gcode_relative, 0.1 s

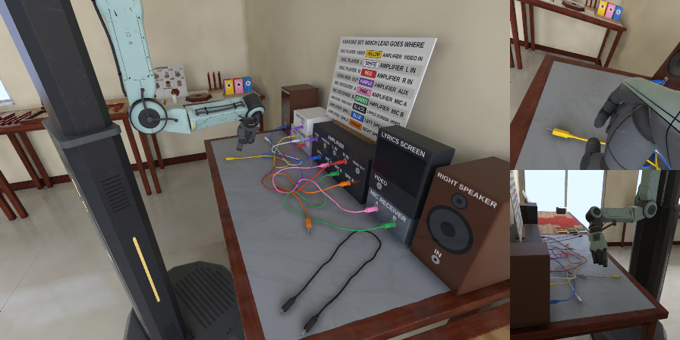R 421 41 861, -19 22 -96, 79 62 -1, 9, tips 22 36 129, 23 76 131, 8 53 90, -13 48 80. Base. Camera -220 -746 1310, 59 65 -49, 71 -70 -6

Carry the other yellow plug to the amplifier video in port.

G91 G1 X0.4 Y3.6 Z-7.1 A-0.2 B0.0 C1.3 S9.5
